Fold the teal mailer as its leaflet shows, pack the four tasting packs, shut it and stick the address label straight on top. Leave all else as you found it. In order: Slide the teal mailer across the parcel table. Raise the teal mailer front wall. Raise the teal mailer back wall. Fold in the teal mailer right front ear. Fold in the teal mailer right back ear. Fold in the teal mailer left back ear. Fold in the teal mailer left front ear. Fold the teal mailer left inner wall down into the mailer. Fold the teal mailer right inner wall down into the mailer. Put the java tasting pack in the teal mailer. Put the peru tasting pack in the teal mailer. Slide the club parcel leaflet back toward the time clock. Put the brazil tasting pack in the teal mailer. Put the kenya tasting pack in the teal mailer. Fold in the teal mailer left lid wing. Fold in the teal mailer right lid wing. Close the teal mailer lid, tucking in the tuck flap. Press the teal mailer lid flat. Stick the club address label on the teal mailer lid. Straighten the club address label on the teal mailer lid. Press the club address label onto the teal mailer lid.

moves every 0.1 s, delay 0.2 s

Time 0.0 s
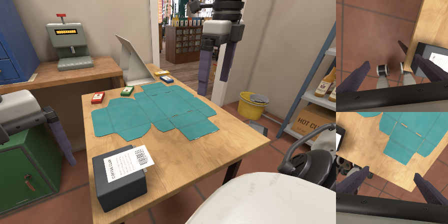C534 R535549363500600500567500574128e590494312 L434572298500600500567500574128e405517229 E452533

hold
R500498500 L500497500
R500491500e500491500 L500491500e500491500
R500483500e500482500 L500483500e500483500
R500477500e500478500 L500477500e500478500
R500474500e499477500 L500474500e501477500
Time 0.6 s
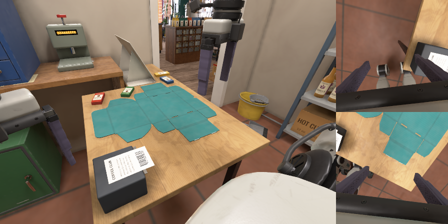C534 R535549363500600500567500574128e589495312 L434572298500600500567500574128e405518229 E452533

R500475500e499478500 L500475500e501477500
R500478500e500479500 L500479500e500479500
R500480500e500479500 L500480500e500479500
R500480500e500479500 L500480500e500479500
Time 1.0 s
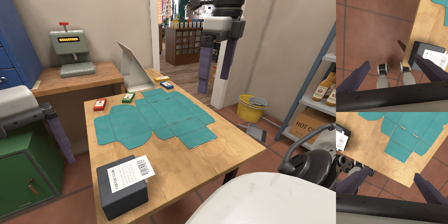C534 R535548363500600500567500574128e589494312 L434570298500600500567500574128e406517229 E452533

R500483500e501481500 L500483500e499481500
R500490500e502486501 L500490500e498487500
Le499495500
hold
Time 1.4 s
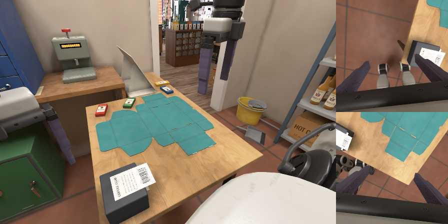C534 R535549363500600500567500574128e589494312 L434571298500600500567500574128e406517229 E452533

L500500500
hold
hold
L490500491504512500460
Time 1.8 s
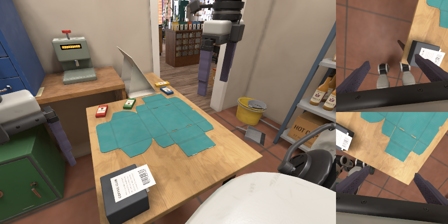C534 R535549363500600500567500574128e590494312 L434572298500600500567500574128e405517229 E452533

L479501481509524500460
L475502477511528500460
L476502477510529501460
L477502478509529501470e479513456
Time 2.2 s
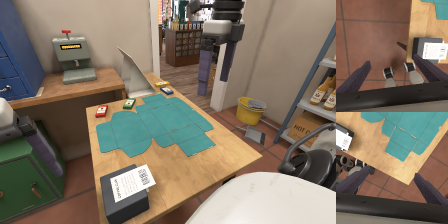C534 R535549363500600500567500574128e590494312 L428573292501600509582494557111e399519222 E452533

L477502478509528501500
L478501477509528500500
L478501477510529500500
L478501478510529501500
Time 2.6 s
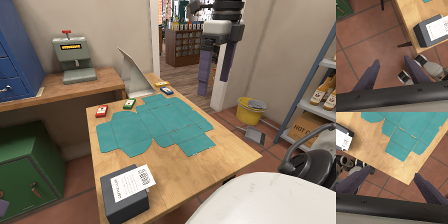C534 R535550363500600500567500574128e590494312 L418573283506597523598490515070e389526202 E452533

L478501477509529501500
L478501477509529501500
L478502476510528501500
L478502476510528501500e503511469
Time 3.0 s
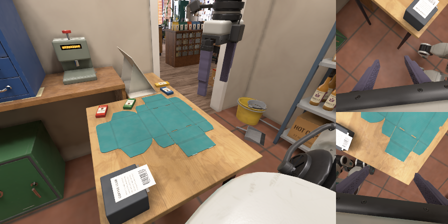C534 R535549363500600500567500574128e590494312 L408574273518593532595492470070e385535183 E452533

L480501477509527501500
L488500486505517500500
L496500496502506500500
hold
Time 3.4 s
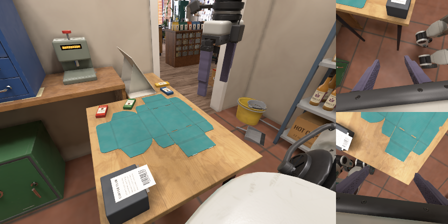C534 R535550363500600500567500574128e590494312 L399574263531588535576500435070e386540169 E452533

hold
hold
R500501501
R500502502501499501500
R500505504501498502500
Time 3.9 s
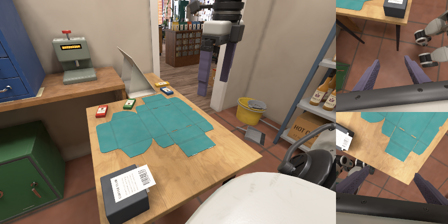C534 R535550363500600500567500574128e590494312 L399575262532588535574500433070e387541169 E452533

R501507506502497503500
R501510509503496504500e508508499
R499512511504494505500e509509499
R497515512505493505500e511513501
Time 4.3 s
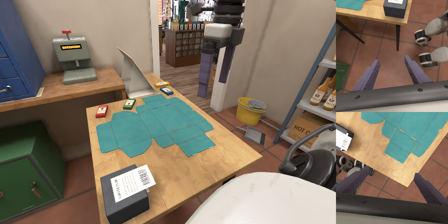C534 R535552364497600502565500576128e592496313 L399575262532588535574500433070e387541169 E452533

R496517513506491506500e512517502
R493519514507489507500e513520502
R488520515508488508500
R483521515509487508500
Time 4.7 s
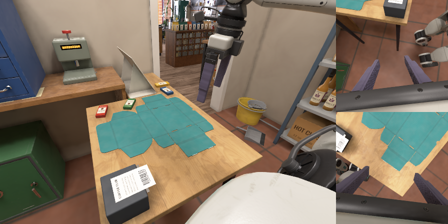C534 R534558369489599508556500583128e596502313 L399574262532588535574500433070e387541169 E452533

R478521513511484508500
R471520511512482509500e510529507
R463517509514480510500e507532510
R455514507516477511500e504531511
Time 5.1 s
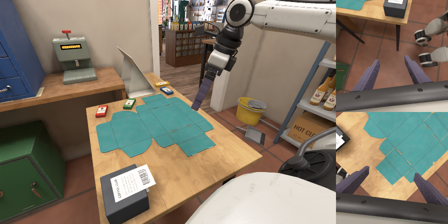C534 R527567376474595518537493592128e601512315 L399574262532588535574500433070e387541169 E452533

R446509503519475511500e499530514
R437501500524472511500e495532517
R427490496530468512500e490532520
R418475492538466514500e485529522
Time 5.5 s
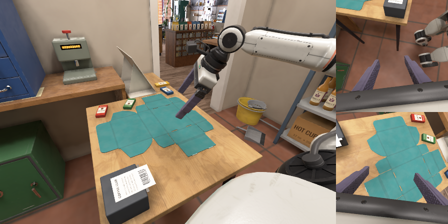C534 R507574379452584527507473596128e603526321 L399574262532588535574500433070e386541169 E452533

R417460488544467515500e481523522
R426448485546472516500
R440440484545477518500
R455438482543481518500
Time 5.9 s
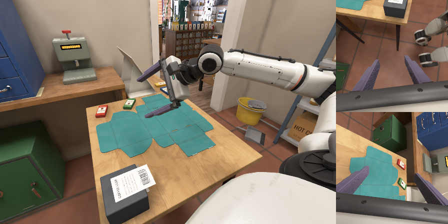C534 R473563376423554534474425561128e596539330 L399574262532588535574500433070e386541169 E452533

R466440478540483518500
R474444470538484517500
R481453461538483516500
R487464450538481514500e493496506
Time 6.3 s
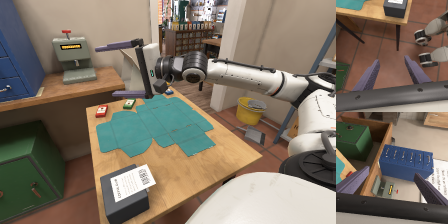C534 R451537367404510527488401495128e589544337 L399574262532588535574500433070e386541169 E452533

R492474442537479512500
R495487426542475510500
R500501425542476508500
R505508425544475509500
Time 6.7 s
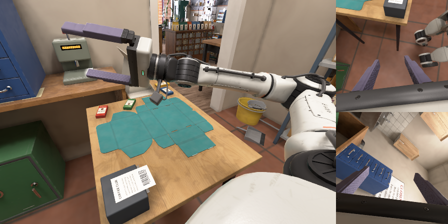C534 R445521347402481497517420443128e585545339 L399575262532588535574500433070e386541169 E452533

R510516425548473510500
R515527430550472511500
R520536439552472512500
R524544452551471511500
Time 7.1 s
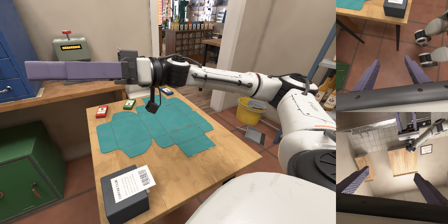C534 R446524313415488449553475419128e577546343 L399575262532588535574500433070e386541169 E452533

R525550469549471509500
R525552487547471507500e483455503 Le500500499
R525550502544472505500e486450501
R529552516548471503500e485454499
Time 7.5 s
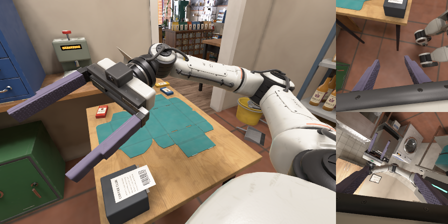C534 R456543292443529423581539456128e566545348 L399575262532588535574500433070e387541169 E452533

R527545529545473500500e483468499
R521533535537478498500e484478499 L500501500
R518523538532481496500e486480498
R517515539529483495500e487483498
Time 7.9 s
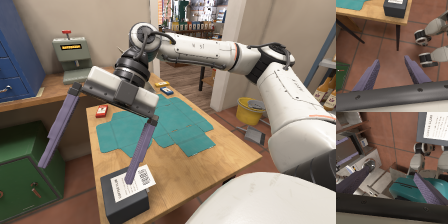C534 R467563297470573438584551520128e560528348 L399574262532588535574500433070e387540169 E452533

R514509538526486495500e489484497
R512504536523489495500e491486497
R511500532520491494500e492487497
R509497527516493495500e493489497
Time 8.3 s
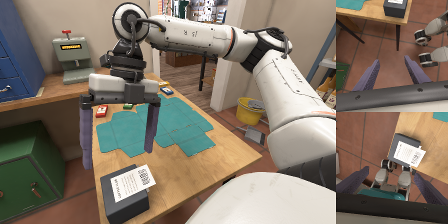C534 R474570314488595471575528560128e555520347 L399574262532588535574500433070e387540168 E452533

R507496522512494496500e495491497
R505496517509496497500
R503497510506498498500
R501498504503499499500
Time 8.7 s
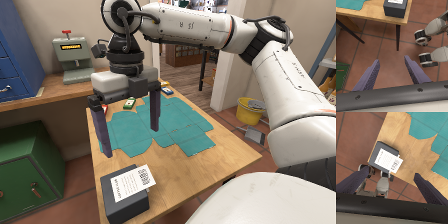C534 R479569326498600494569506573128e553515346 L399574262532588535574500433070e387540169 E452533

hold
R500500501
hold
hold
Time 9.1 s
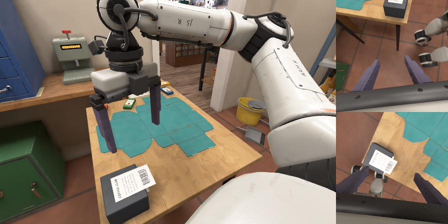C534 R479568329500600500567500574128e552514345 L399574262532588535574500433070e387540168 E452533

E506502
E528511
E560523
E593536
E617545
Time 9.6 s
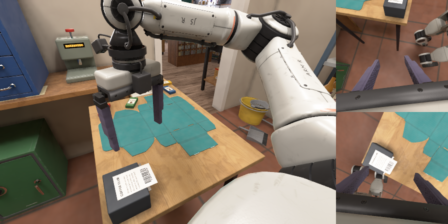C535 R483568330500600500569500572128e556514343 L400574266533588534572500430070e385540172 E454534

E627549
E620546
E598537
E563524
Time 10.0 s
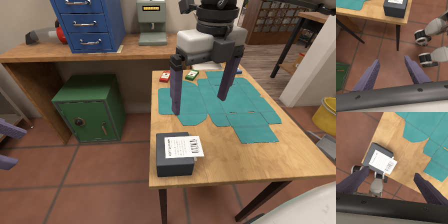C545 R527565329500600500594500534128e599511309 L425571307544588516534500406070e370537230 E480544

hold
hold
hold
hold
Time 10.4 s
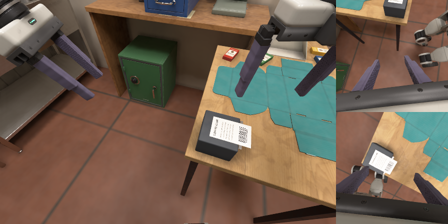C552 R557563315500600500600500501128e618509273 L453569329547588501501500400070e376535274 E499551

hold
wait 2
B500500498
B500500493
B500500487
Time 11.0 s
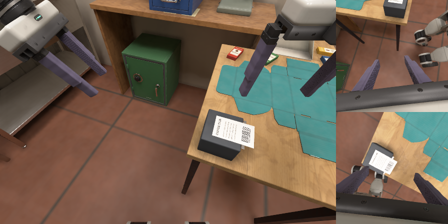C552 R558563315500600500600500500128e619509272 L455569330547588500500500400070e377535276 E500552

B500500482
B500500476
R500500499 B500500471
L501500500 B500500465
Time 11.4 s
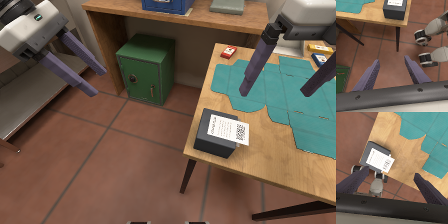C552 R558563315500600500600500500128e618509273 L455569330547588500500500400070e376535275 E500552

R501500500 B500500460
R501500500 B500500455
B500500451
B500500446
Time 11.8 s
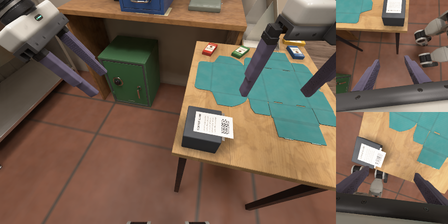C552 R559563315500600500600500500128e618509273 L455569330547588500500500400070e376535274 E500552

B500500441
L501500500 B500500437
B500500434
B500500431
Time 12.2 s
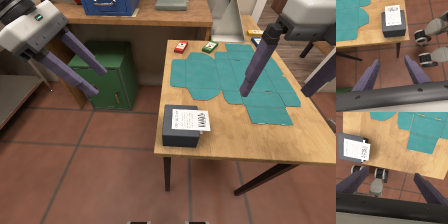C552 R559563314500600500600500500128e618509274 L455569330547588500500500400070e376535273 E500552

B500500428
B500500425
B500500422
R501500499 B500500420
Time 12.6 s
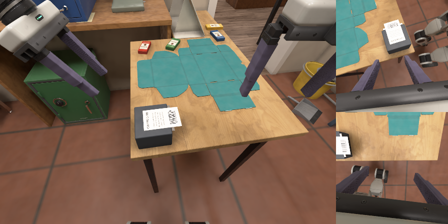C552 R559563314499600500600501500128e617509275 L455569330547588500500500400070e375535273 E500552

B500500419
B500500417
B500500416
B500500416
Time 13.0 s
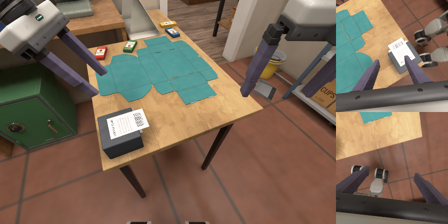C552 R559563314499600500600501500128e617509275 L455569330547588500500500400070e375535272 E500552

B500500416
B500500416
B500500417
B500500418
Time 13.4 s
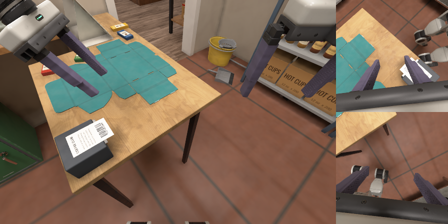C552 R559563314499600500600501500128e617509275 L455569330547588500500500400070e375535272 E500552

B500500419
B500500421
B500500423
B500500425
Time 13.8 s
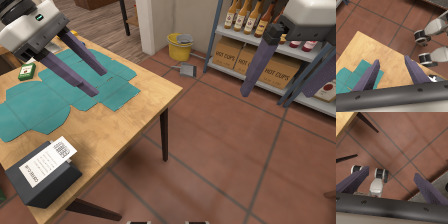C552 R559563314499600500600501500128e618509275 L455569330547588500500500400070e375535272 E500552

B500500428
B500500432
B500500435
R499500501 B500500439
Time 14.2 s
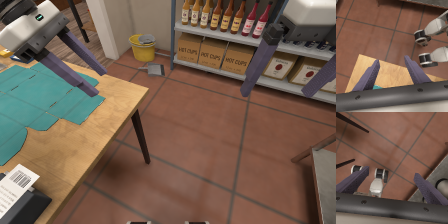C552 R559563314499600500600501500128e618509274 L455569330547588500500500400070e375535273 E500552

B500500443
B500500448
B500500452
B500500457
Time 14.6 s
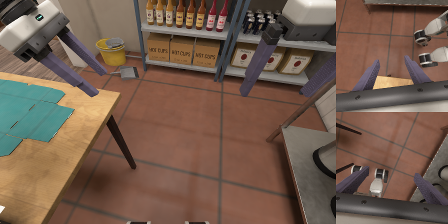C552 R559563315499600500600501500128e618509274 L455569330547588500500500400070e376535274 E500552

L499500500 B500500462
B500500467
B500500472
B500500478
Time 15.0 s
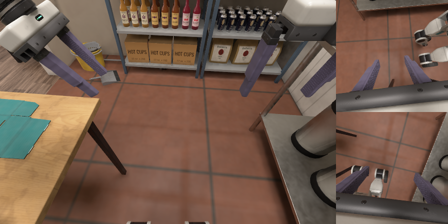C552 R559563315499600500600501500128e618509273 L455569330547588500500500400070e376535275 E500552

B500500484
R499500500 L499500500 B500500489
hold
B502500499
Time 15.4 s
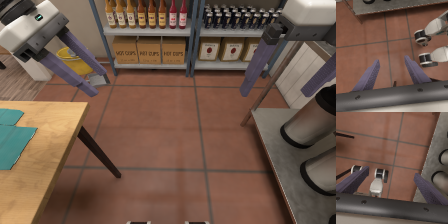C552 R559563315499600500600501500128e619509272 L455569330547588500500500400070e377535276 E500552

B507500500
R500500501 B515500500
B522500501
B528500501
